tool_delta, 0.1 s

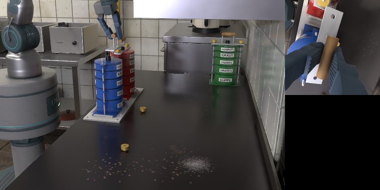R -98 197 1341, 22 97 13, 96 -19 -21, 16. Base. Camera 505, 0 32 95, 100 0 0

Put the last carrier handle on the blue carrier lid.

R482491496500500500484 B500500500
